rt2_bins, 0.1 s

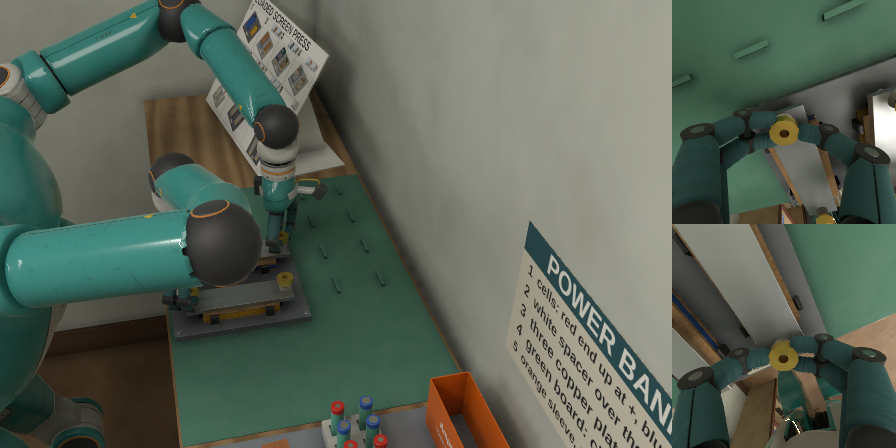R 339 -59 865, 0 1 -100, -41 -91 -1, 16, tips 0 -20 129, 12 13 130, -12 14 130. L 509 59 866, 0 0 -100, -39 -92 0, 16, tips 0 19 129, 12 -15 130, -12 -13 130. Base. Camera 331 -1036 1690, 20 79 -58, 97 -24 1

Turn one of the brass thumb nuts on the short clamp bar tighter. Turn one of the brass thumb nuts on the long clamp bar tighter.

0 129 128 128 128 128 103 252 128 129 127 128 127 127 128 127 127 128 128 128 127 129 101 253 128 128 128 128 128 128 128 128 128 128 128 128
